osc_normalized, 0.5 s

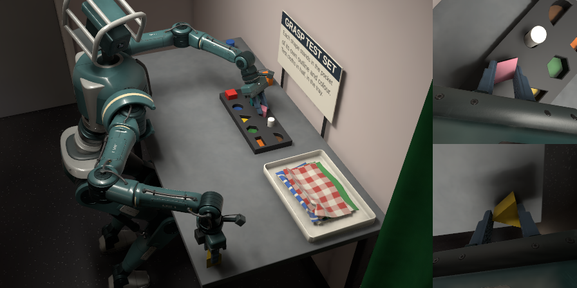R 170 -666 38, 0 1 -100, 7 -100 -1, 41. L 590 -81 48, 23 -41 -88, -85 -52 2, 28. Base. Camera -117 -1516 1247, 25 71 -66, 94 -33 0

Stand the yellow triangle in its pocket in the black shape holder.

[0.001, 0.000, 0.019, 0.000, 0.000, 0.000, 0.44, 0.001, -0.003, 0.018, 0.000, 0.000, 0.000, 0.23, 0.000, 0.000, 0.000]
